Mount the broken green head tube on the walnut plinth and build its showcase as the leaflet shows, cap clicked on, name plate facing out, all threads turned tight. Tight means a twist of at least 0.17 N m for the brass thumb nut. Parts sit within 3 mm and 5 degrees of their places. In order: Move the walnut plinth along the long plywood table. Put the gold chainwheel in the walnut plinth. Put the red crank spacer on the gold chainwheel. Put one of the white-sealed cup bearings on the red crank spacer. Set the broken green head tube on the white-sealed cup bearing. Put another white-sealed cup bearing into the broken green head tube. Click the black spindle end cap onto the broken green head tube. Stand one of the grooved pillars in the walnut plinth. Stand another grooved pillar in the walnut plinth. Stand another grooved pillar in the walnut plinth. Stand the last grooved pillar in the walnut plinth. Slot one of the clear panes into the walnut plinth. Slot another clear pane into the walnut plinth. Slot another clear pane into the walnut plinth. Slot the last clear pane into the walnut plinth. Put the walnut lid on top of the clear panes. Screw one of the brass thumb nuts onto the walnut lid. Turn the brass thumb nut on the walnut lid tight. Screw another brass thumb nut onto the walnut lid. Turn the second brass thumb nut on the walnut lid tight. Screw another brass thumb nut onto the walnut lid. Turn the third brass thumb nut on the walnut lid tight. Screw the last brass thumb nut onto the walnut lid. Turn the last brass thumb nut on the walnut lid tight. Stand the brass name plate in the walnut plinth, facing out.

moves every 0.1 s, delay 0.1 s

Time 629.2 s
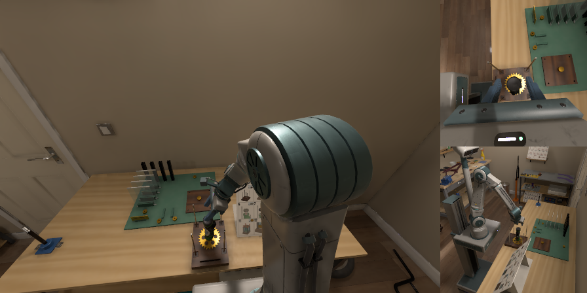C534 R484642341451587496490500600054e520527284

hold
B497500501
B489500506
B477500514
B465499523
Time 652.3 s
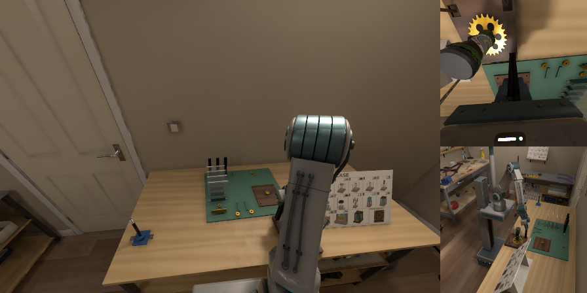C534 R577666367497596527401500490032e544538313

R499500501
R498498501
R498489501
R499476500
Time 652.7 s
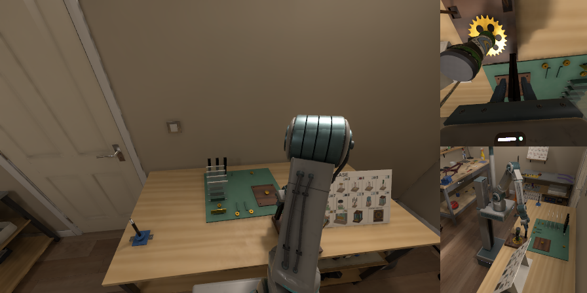C534 R577665367497596527401500490032e543537312

R499458501
R498445501500499501500
R490442505
R480447511500500500503
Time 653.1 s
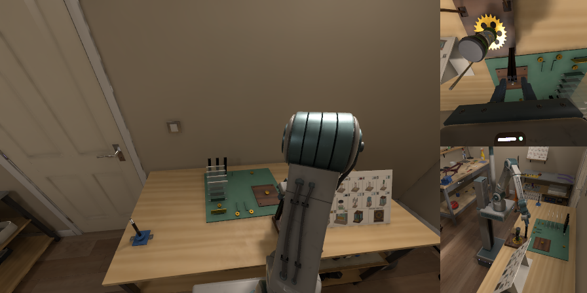C534 R576647367497596528401500489032e537530298

R466460520
R455474526
R449489531
R448499535
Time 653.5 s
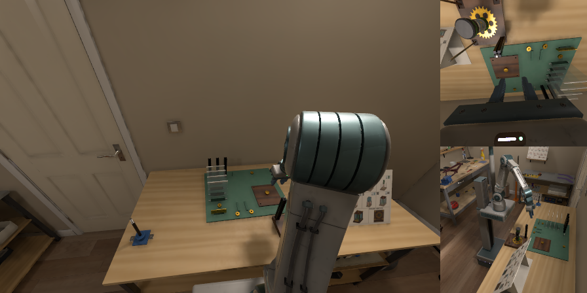C534 R561632376497596528401500489035e531528293

R452506539
R455509543500499501503e477514533
R459511546
R462513549
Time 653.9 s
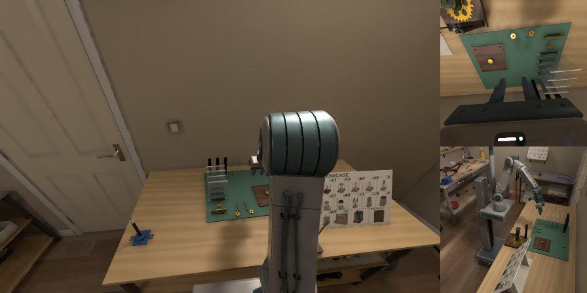C534 R542634393497596527401500489035e522534306

R466514550
R469515552
R471516553
R472517553501499500500
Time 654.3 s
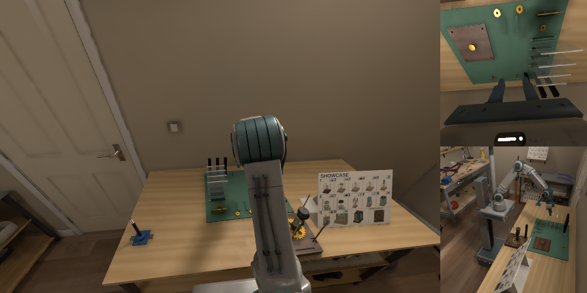C534 R528640414497596527401500489038e514545323

R473518553
R474517554
R474517555
R475517553
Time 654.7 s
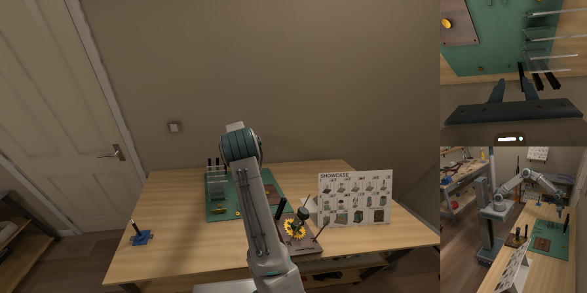C534 R516647436497596527401500488038e510563340

R481514542
R487509530
R494505515
R499503505
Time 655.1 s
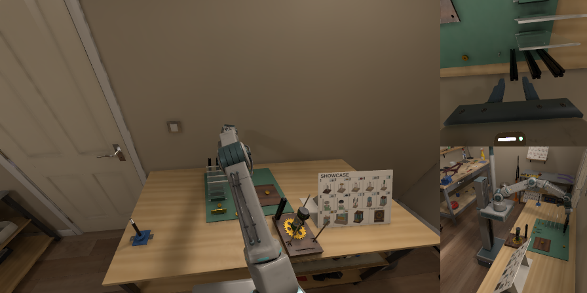C534 R509652452497596527401500488038e509579350

R501501501
hold
hold
hold
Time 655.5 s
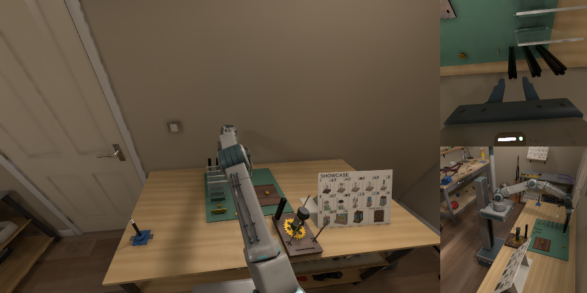C534 R509653453497596528401500488038e510579350

R501513500500499500500
R501527500
R501536501e496515506
R500533501500499500500
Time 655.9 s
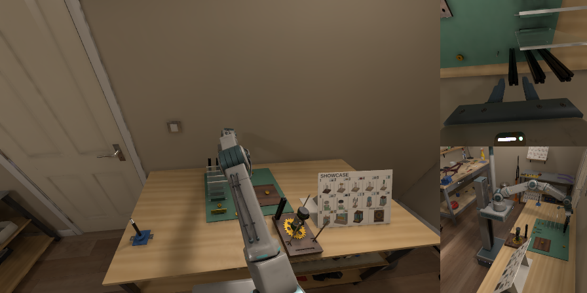C534 R509662453496596527401500487038e509583351

R500522500
R501511500
hold
R500501499
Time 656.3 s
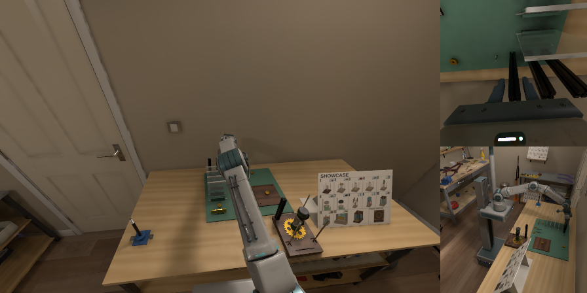C534 R509668453496596527401500486038e509586352

R500500500500500500471
hold
R500500500
hold
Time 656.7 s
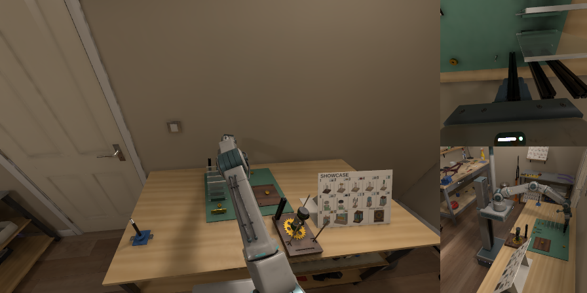C534 R509668453496596527401500486020e509586352

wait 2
R500489500
R500478500
R500466500
R502462498
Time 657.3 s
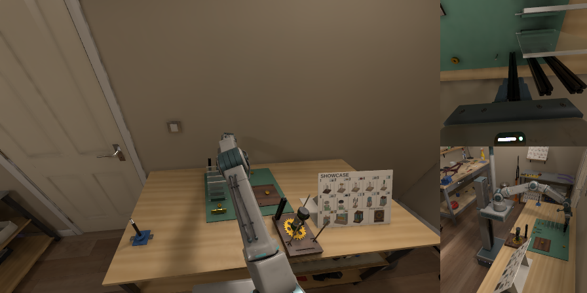C534 R509663453496596527401500486020e509583351

R512470490
R524479481
R537482471
R544479465
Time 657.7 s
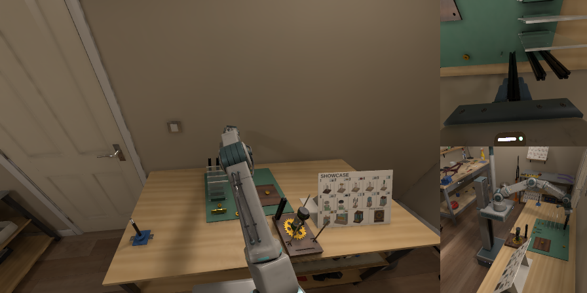C534 R516652447496596528401500486020e512570345

R548478461
R549478461500501500500e516463473
R548478461e516467473
R548478461e519470473
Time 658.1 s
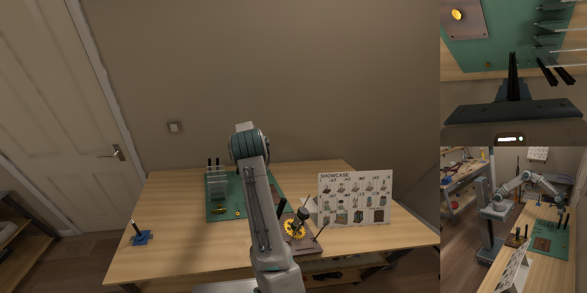C534 R535643432496596528401500487020e519553333

R549478462e522473473
R549478462e521475473
R548478462499501499500e520478473
R548478462e519480473
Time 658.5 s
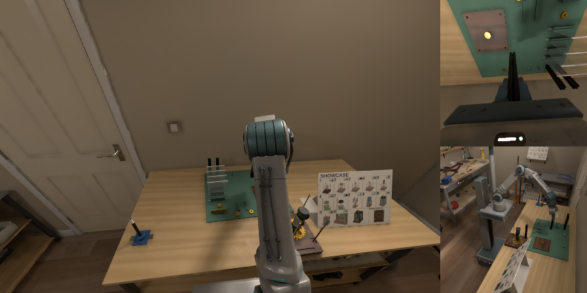C534 R555634415496596528401500487020e528542321

R548479462
R549478462
R548478462
R548478461500501500500
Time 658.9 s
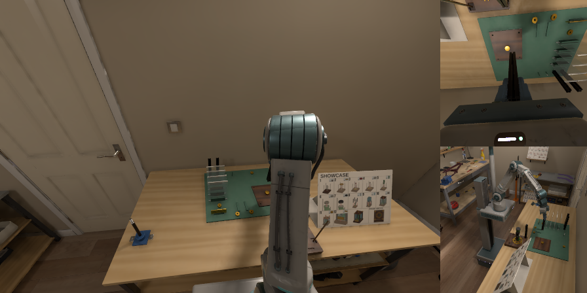C534 R575625399497596528401500488020e536536311

R548479461
R549480462
R549482462
R548485463
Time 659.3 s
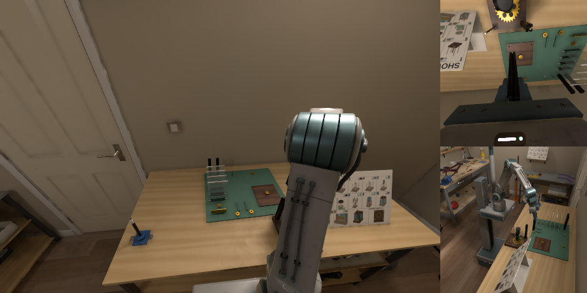C534 R595616383497596528401500489020e543532302

R538492470
R525501480
R512505490
R504504497
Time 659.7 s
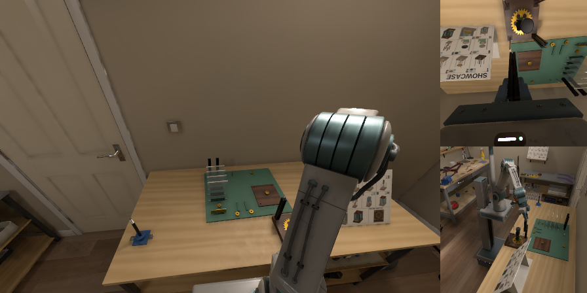C534 R609615371497596527401500489020e546532301

hold
hold
hold
hold
R501501498
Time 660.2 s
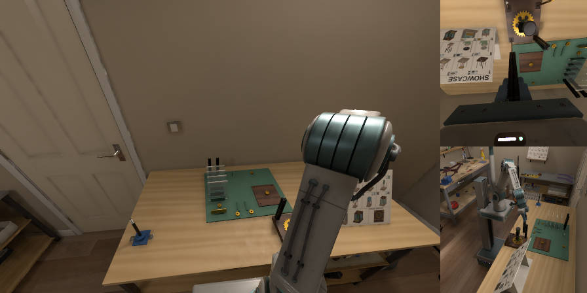C534 R609615371497596527401500489020e547532301

R502504496
R502506496
R501506498
R499505501
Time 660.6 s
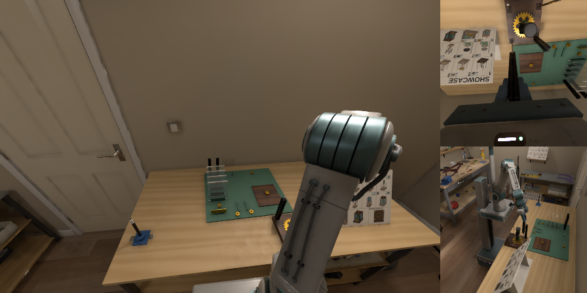C534 R610617370497596527401500489020e547532301

R498503501
R500502499
R502502498
R501502500
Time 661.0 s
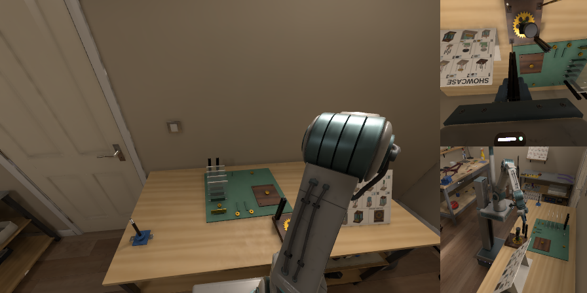C534 R610618370497596527401500489020e547533301

R499502501
R498502501
R500503500
hold
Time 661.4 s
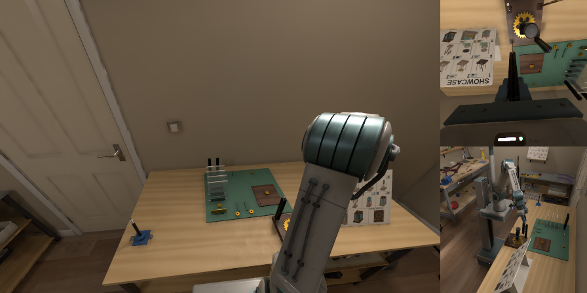C534 R610619370497596527401501489020e547533301

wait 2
R500501500
R500500500
R499499499
R499500498
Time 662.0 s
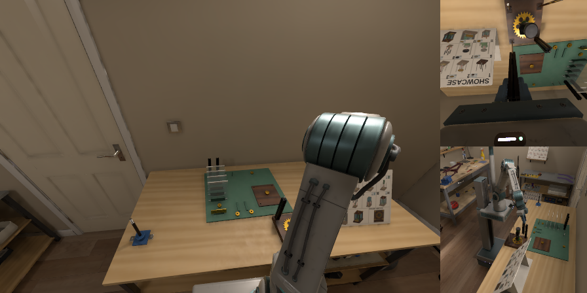C534 R610619370497596527401500489020e547533301

R500500500
R502501502
R501502501
R499503498
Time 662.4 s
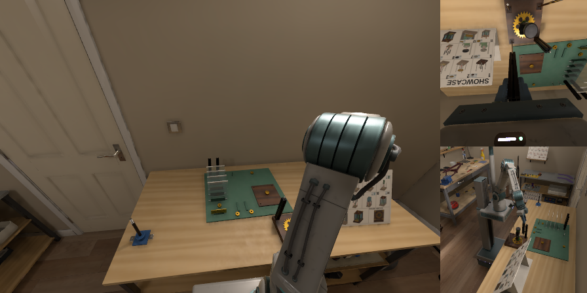C534 R610619370497596527401500489020e548533302

R499502498
R500501500
hold
hold
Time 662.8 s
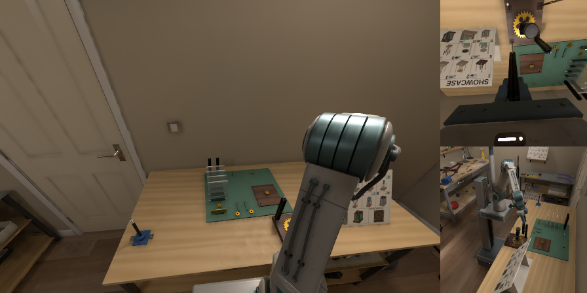C534 R610620370497596527401500489020e547533302

hold
R500521500
R500542500500501500500e505508517
R501553500e507511521
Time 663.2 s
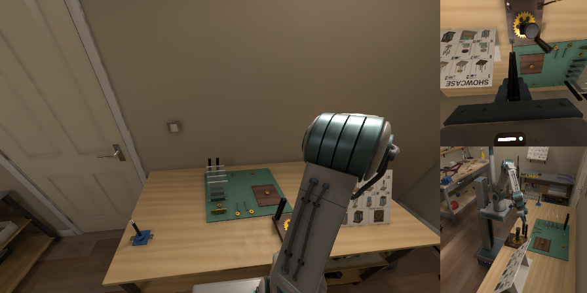C534 R610626370497596528401500489020e549534305

R500551500
R501551499
R501552499
R501552499
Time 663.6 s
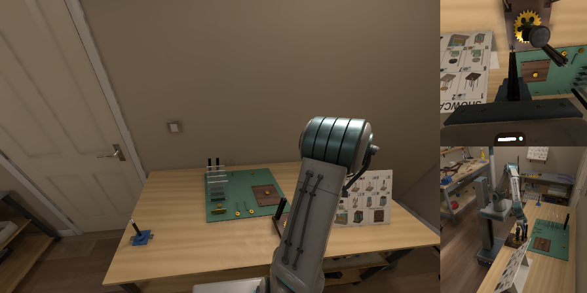C534 R610648370497596528401500489020e554540314

R501548499
R501533499
R501516499
R501504499
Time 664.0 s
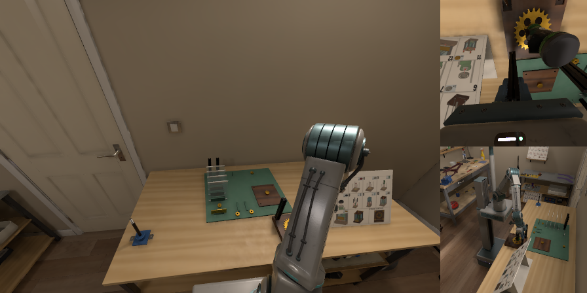C534 R610665370497596528401500489020e560546319

hold
hold
R501500499500500500512
hold
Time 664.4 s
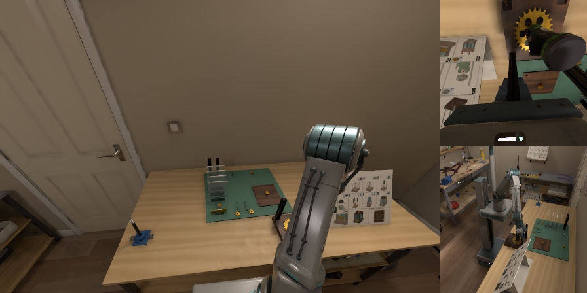C534 R610665370497596528401500489031e560546319

hold
hold
R500497501
R500488500
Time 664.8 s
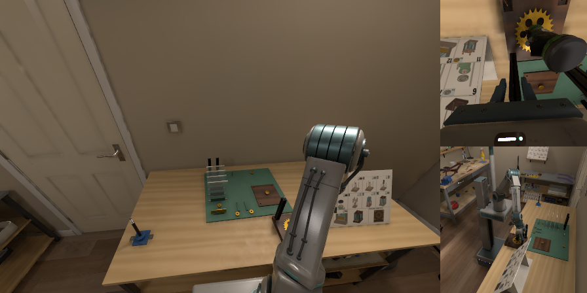C534 R610665370497596528401500489032e560546319

R500476500
R499458501
R497444502e477481480
R491439506e474481478
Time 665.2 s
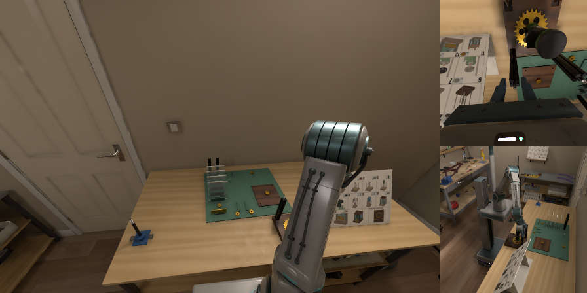C534 R610649370497596528401500489032e554540313

R482443512e475483479
R470454521e477487484
R459467528500499500503e477492491
R451483534
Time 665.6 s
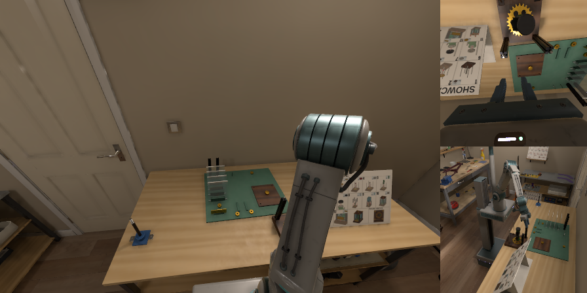C534 R598630378497596528401500489032e543534306

R448494536
R447504537
R447509536
R447511536
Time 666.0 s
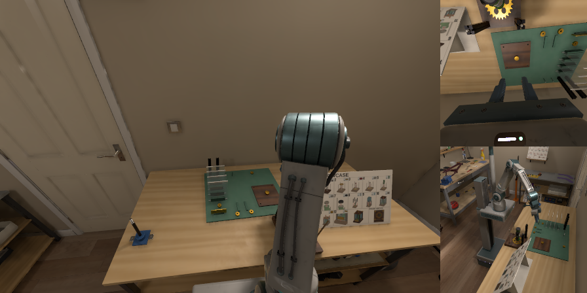C534 R577630393498596528401501489035e535535310

R447511536500500501500
R448511536500500501503
R448512536
R448511536500499500500
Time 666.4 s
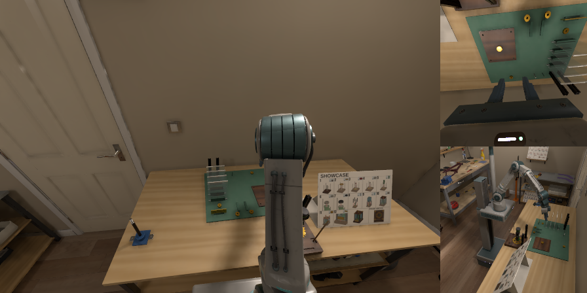C534 R555634409497596527401500489038e527540318

R447511535
R448511535e474521523
R448512536e473524524
R448512536e474527524
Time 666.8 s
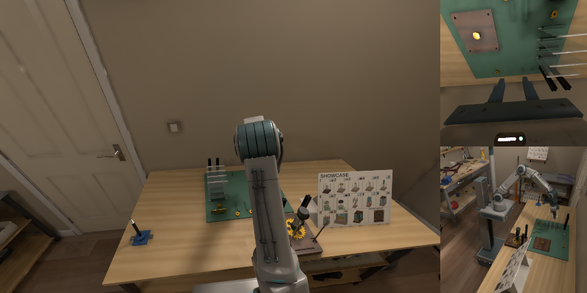C534 R533639424497596527401500488038e517549328

R448512536
R448512535
R448513536
R448516536
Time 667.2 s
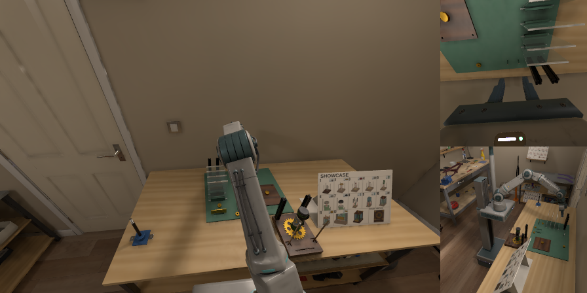C534 R512644439497596527401500488038e507563339

R452518534
R463518525
R477517516
R490511508
